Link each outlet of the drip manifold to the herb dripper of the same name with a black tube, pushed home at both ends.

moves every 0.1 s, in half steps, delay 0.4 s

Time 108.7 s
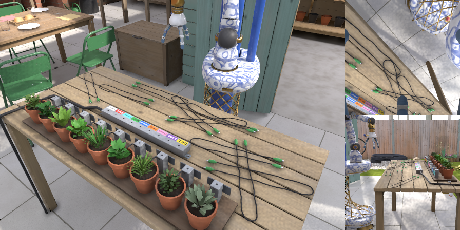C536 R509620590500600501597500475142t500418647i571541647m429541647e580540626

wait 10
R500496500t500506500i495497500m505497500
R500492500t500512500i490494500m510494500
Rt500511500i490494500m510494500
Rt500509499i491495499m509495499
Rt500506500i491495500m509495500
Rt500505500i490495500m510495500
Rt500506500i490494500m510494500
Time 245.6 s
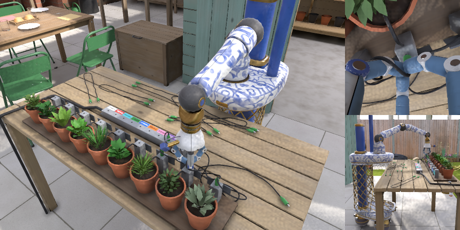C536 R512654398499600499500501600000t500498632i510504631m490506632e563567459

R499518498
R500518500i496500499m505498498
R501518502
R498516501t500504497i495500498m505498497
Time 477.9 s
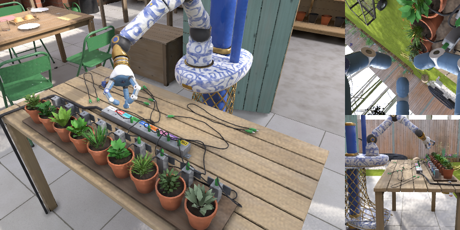C536 R458619436508553416591530527033t500476633i521512633m479512633e514541522

R469566574508616445500e570510467
R497560586504614448500
R530554589501610450500
R559546586498604452500
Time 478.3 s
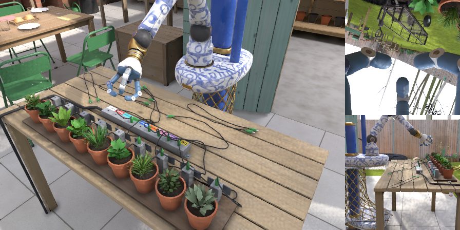C536 R452617440463554425582480446033t500476633i521512633m479512633e524532530

R588536577495598455500e582514488
R608528565493592456500e581516493
R621520546494582457500e575516498
R628514531494572457500e568514503
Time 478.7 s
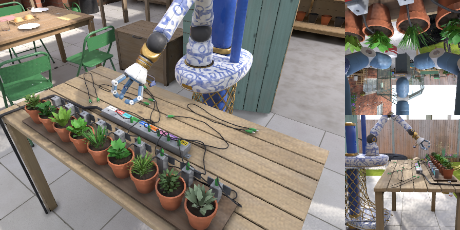C536 R452629458443573463513463408033t500476633i521512633m479512633e536533526

R629506518494564460500e562512507
R625498509495554462500e556510509
R613492500494544465500e548510512
R599488498495536469500e541508512
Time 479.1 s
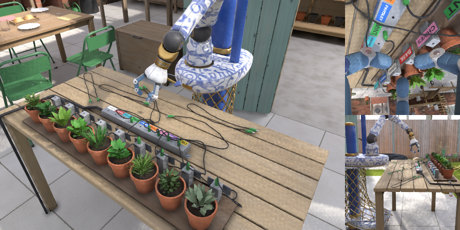C536 R476636474456590494440466428033t500476633i521512633m479512633e553535526

R583488495497528475500e533506511
R564488493498520480500e523506508
R543490494498512487500e516504506
R521492495498506494500e510502503
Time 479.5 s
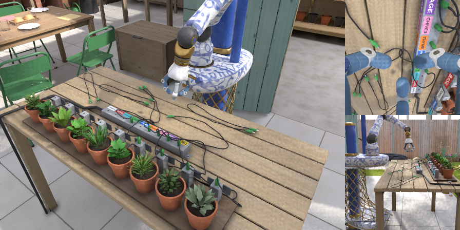C536 R507636477486599501407487466033t500476633i521512633m479512633e567537529

Re503502500
hold
hold
hold
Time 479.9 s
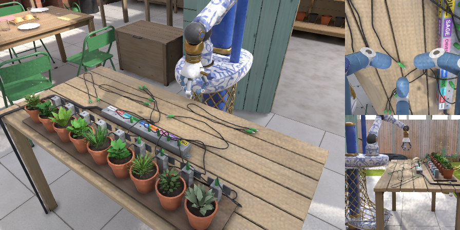C536 R520634476499600500402499479033t500476633i521512633m479512633e571538531

R500500500
hold
R497510507
R493526515
R487550527
R482576540
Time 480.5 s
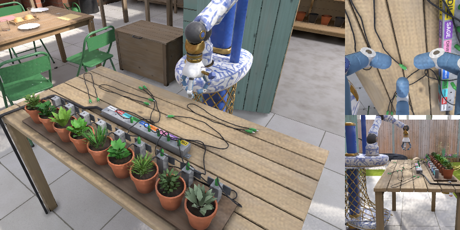C536 R521634476500600500402500479033t500476633i521512633m479512633e571538531

R476590549e485516469
R476592552499500498500e479520461
R478592548
R477594544
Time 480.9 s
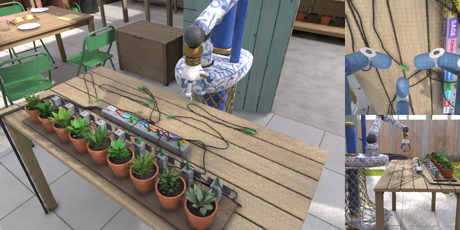C536 R519640479500600500402500479033t500476633i521512633m479512633e570539530

R483578532
R493552517
R499528508
hold
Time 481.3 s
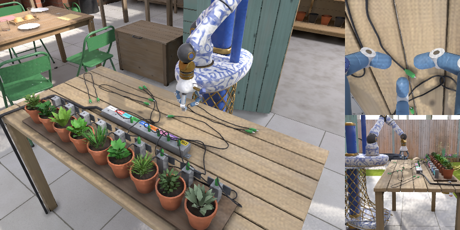C536 R514661490501600500402501479033t500476633i521512633m479512633e565543521

hold
hold
hold
hold
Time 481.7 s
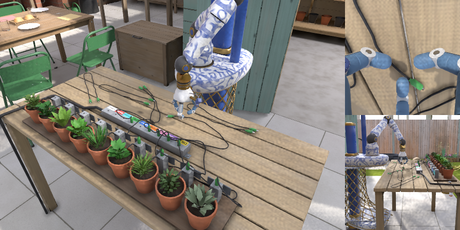C536 R512674495501600500402501479033t500476633i521512633m479512633e560547514

R494500505
R485502510500496500500
R477504519500490500500
R469508525500484500500e474502491
R468512528500480500500
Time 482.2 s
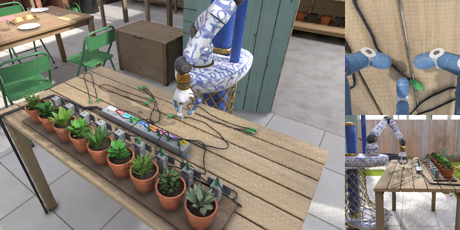C536 R512674495501600500402501479033t500476633i521512633m479512633e560547514

R471518525500478500500
R477526519498478501500
R481532514500482503500
R490528507501490502500
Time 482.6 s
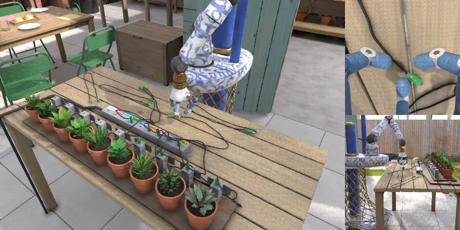C536 R507675498501600500404501472033t500476633i521512633m479512633e555547513

R498518504
hold
R500506500
hold
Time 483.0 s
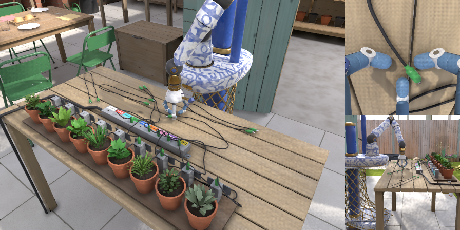C536 R502681503500600500409500458033t500476633i521512633m479512633e547550510

Ri500500501m499500501
R502504499i499499500m501499500
R502502499t500504498i494497497m506496497
Rt500507496i489494494m510493494
R500500500t500507497m509494495
Rt500496502i505503503m494503503
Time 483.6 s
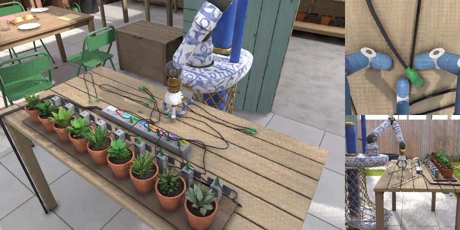C536 R502683504500600500410500456032t500476632i521512632m480512632e546551509

Rm491506506
Rt500494503i509505505m491506505
Ri504502502
Rt500499501
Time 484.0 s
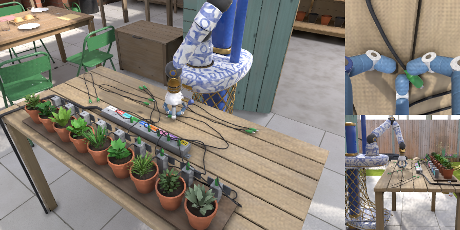C536 R502683504500600500410500456014t500483629i512507627m488506627e546551509

Rt500504501i498499501m501499501
Rt500506501i496498501m503498501
Rt500505500
Rt500504500i496497500m504498500
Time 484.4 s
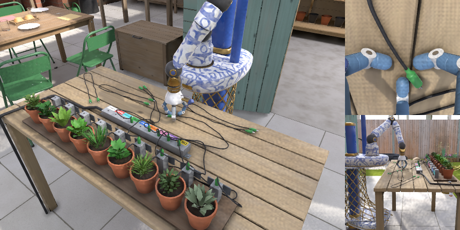C536 R502682504500600500410500457031t500476632i520512632m480512632e546551509

Rt500503500i496497500m504498500
Rt500503500i496497500m504498500
Rt500503500i496498500m504498500
Rt500504500i496498500m504498500
